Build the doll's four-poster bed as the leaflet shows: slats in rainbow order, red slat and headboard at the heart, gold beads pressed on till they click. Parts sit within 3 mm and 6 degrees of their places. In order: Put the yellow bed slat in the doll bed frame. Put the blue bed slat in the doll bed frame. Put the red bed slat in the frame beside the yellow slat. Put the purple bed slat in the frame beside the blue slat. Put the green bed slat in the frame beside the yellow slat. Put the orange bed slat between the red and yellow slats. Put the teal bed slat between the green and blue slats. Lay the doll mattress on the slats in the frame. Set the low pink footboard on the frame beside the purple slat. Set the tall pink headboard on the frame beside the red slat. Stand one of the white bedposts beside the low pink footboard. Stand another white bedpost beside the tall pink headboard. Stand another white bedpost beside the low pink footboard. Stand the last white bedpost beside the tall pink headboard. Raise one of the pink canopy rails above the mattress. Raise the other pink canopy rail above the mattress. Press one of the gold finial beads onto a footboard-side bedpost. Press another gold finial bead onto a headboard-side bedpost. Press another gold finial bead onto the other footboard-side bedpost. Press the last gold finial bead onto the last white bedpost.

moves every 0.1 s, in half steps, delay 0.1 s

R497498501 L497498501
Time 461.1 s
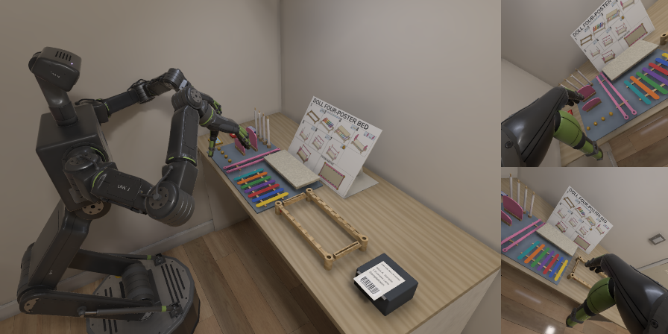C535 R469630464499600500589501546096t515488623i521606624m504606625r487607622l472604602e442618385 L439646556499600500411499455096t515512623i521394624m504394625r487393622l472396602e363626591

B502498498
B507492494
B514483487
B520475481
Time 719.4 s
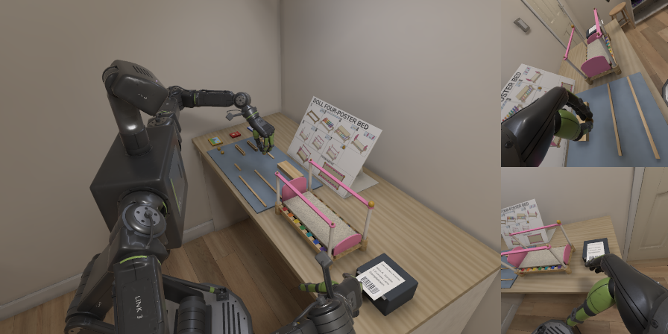C535 R531664363466565568594518530096t515488623i521606624m504606625r487607622l472604602e454631293 L500671525503600498424504565005t516465624i524447626m507443626r490460563l479461557e407622556

L570458433500514500500
L571458431501514498500
L573460432501514498500e594470485
L572460434500514500500
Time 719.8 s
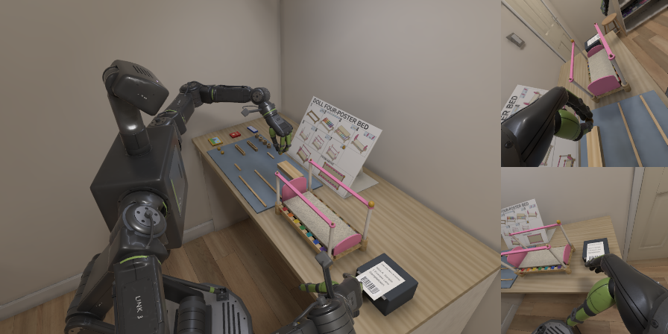C535 R531665363466565568594518530096t515488623i521606624m504606625r487607622l472604602e454631293 L516663510503600497432504573005t516465624i524447626m507443626r490460563l479461557e428619555

L570458433500514500500
L567460434501514498500
L565462437501514498500
L561466442500512500500
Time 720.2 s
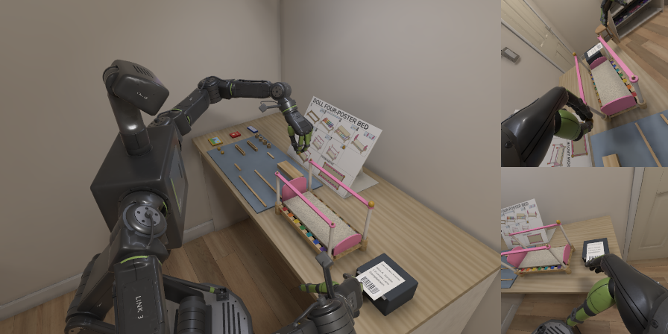C535 R531665363466565568594518530096t515488623i521606624m504606625r487607622l472604602e454631293 L532654496502600497440503580005t516465624i524447626m507443626r490460563l479461557e449612549

L546482457500510500500
L529498472499506497500
L511504488
hold
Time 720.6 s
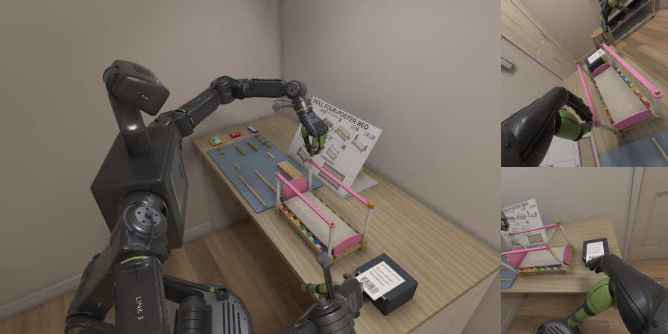C535 R531665363466565568594518530096t515488623i521606624m504606625r487607622l472604602e453631293 L541652487502600497446504584005t516464624i524447626m507443626r490460563l479461557e462610541

hold
L499498502500500500500
hold
hold
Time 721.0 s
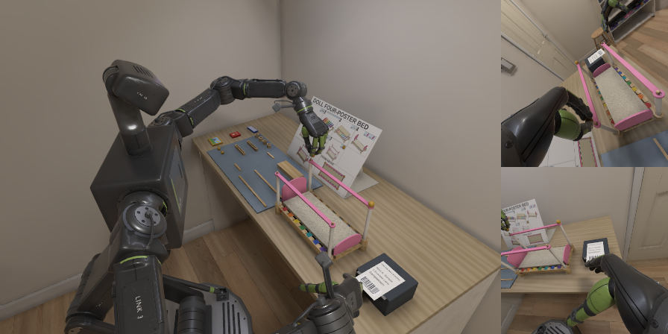C535 R531665363466565568594518530096t515488623i521606624m504606625r487607622l472604602e453631293 L542652487502600497446504584005t516465624i524447626m507443626r490460563l479461557e462611541

hold
hold
L495498502
L494496503t501497499i499502499m499504498
hold
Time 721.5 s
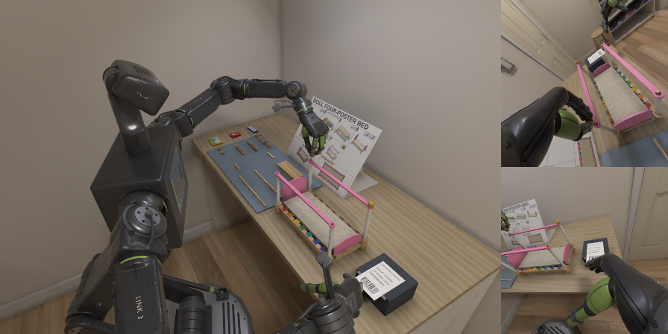C535 R531665363466565568594518530096t515488623i521606624m504606625r487607622l472604602e453631293 L541652487502600497446504584005t516465624i524447626m507443626r490460563l479461557e462611541

hold
hold
hold
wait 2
L494500499
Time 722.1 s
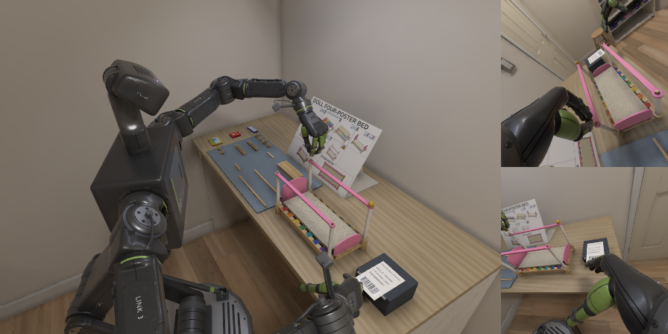C535 R531665363466565568594518530096t515488623i521606624m504606625r487607622l472604602e453631293 L541651487502600497446504584004t516465624i523447625m506444626r490460563l479461557e462611541

L490500497
L492502498498500499500
L496504500t499497499m500502499
L497504501
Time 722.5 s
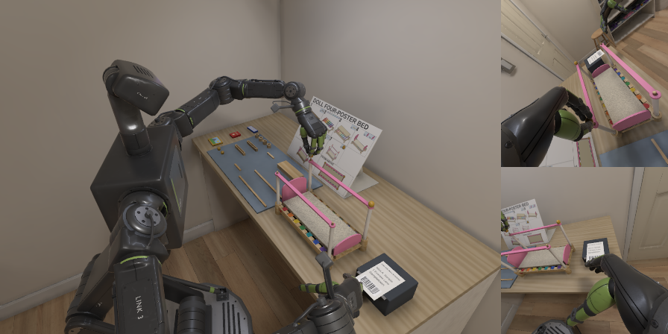C535 R531665363466565568594518530096t515488623i521606624m504606625r487607622l472604602e453631293 L540652487502600496446504584004t516465624i523447625m506444626r490460563l479461557e461611542

hold
hold
hold
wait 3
L497502501
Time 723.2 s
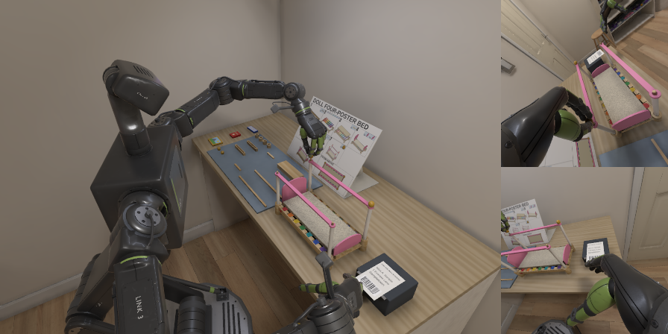C535 R531665363466565568594518530096t515488623i521606624m504606625r487607622l472604602e453631293 L540653487502600496446504584004t515465624i523447625m506443626r490460563l479461557e461611542

L497504501
L497506501
L499506502e501492498
L499506502e504494497
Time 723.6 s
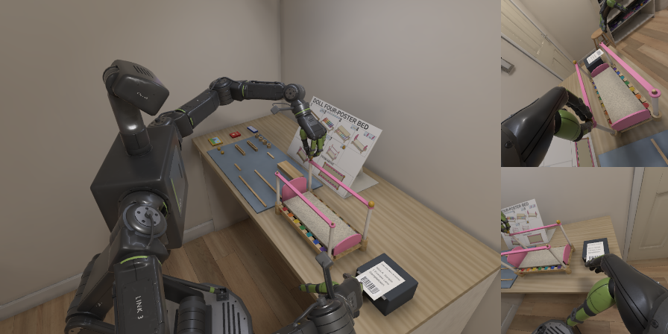C535 R531665363466565568594518530096t515488623i521606624m504606625r487607622l472604602e453631293 L540654487502600496446504584004t515465624i523447625m506443626r490460563l479461557e461612542

L497504501
hold
L497500501
hold
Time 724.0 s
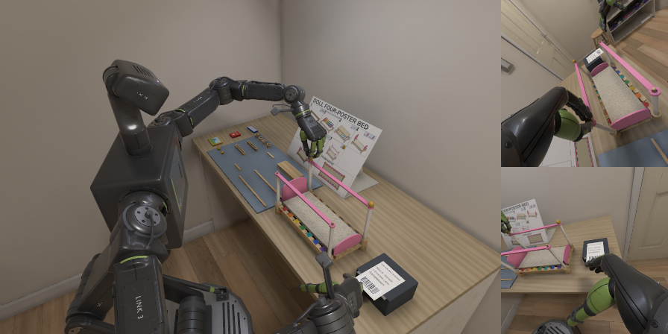C535 R531665363466565568594518530096t515488623i521606624m504606625r487607622l472604602e453631293 L540655487502600496446505584004t515465624i523447625m506443626r490460563l479461557e461611542

hold
L497502501t500495499m500503499
L497508501t501490498i499503499m500505498r500499499l500499499
L497510501t501489497m500506497r500499498l500500498
L496510503i499504499m500507497r500500497l500500498
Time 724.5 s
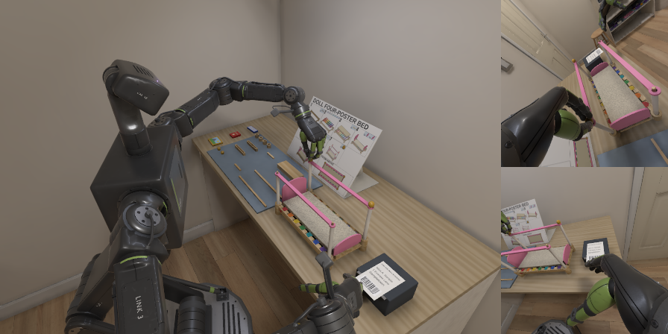C535 R531665363466565568594518530096t515488623i521606624m504606625r487607622l472604602e453631293 L540656487503600496446505584003t515464624i523448625m506443626r490459562l479460556e461612542

L497514505t501489496i499505498m499508496r500500497l500500498
L497518505t501488496l500499498
L497522505t501487496i499505498m499509496r500499498l500499498
L497524505
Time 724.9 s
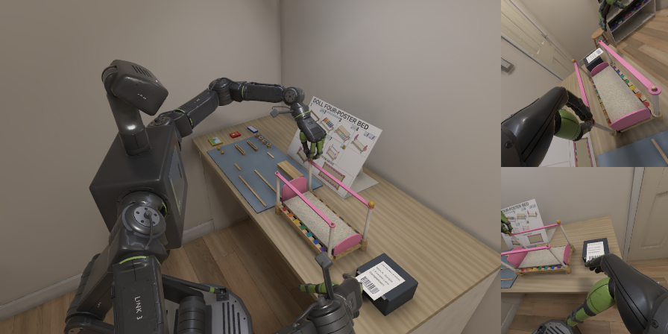C535 R530665363466565568594518530096t515488623i521606624m504606625r487607622l472604602e454631293 L540657487503600496446505584002t515463624i523448625m506443625r490459559l478460554e461612542

L497522505r499499498l500499498
hold
L497516505t501486495i499505498m500508496r499499498
L498508504
L499502502
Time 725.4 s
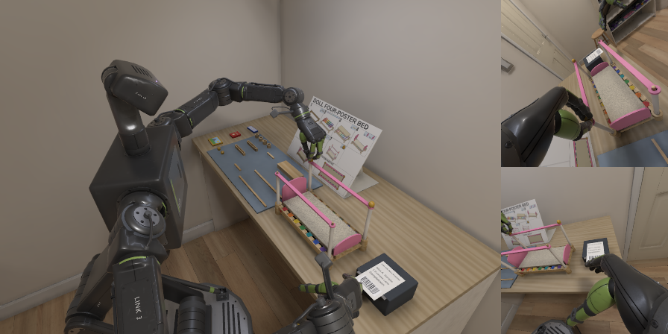C535 R530665363466565568594518530096t515488623i521606624m504606625r487607622l472604602e454631293 L540657487503600496446505584002t515462624i524449625m506442626r490458557l478458552e461613542

L499494502
L497488501
L498484499t501488496m500510495r500499499
hold
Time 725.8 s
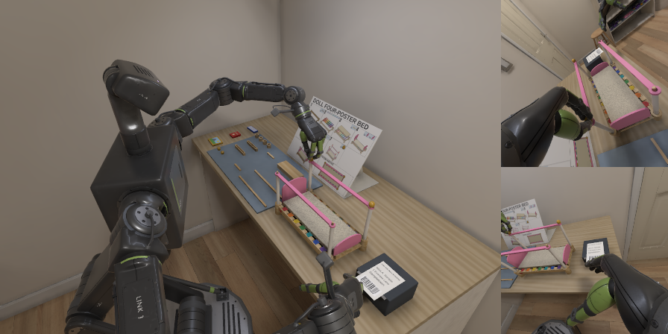C535 R531665363466565568594518530096t515488623i521606624m504606625r487607622l472604602e454631293 L540656487502600496446504584001t515461623i524449625m506442626r490458556l478458551e461612542

L497494501
hold
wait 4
L497504501t501492498i499503499m500508497
L499510502t501495499i499501500m500506498
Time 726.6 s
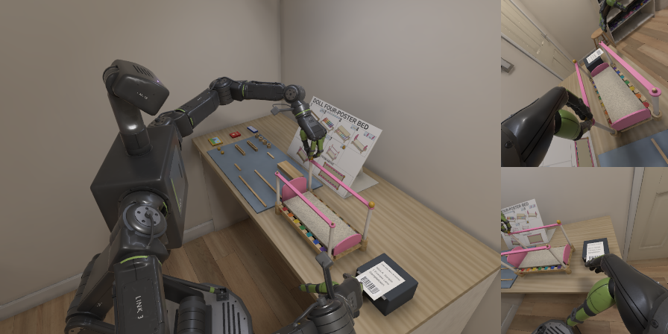C535 R531665363466565568594518530096t515488623i521606624m504606625r487607622l472604602e453631293 L540655487503600496446505584001t515461623i524449625m506442626r490457556l478458551e461612542

L499508502t500498499m500502499
Lt500501500i500499500m500499500
Lt500503500i501497500m500497500
Lt500505500i501493501m500495500
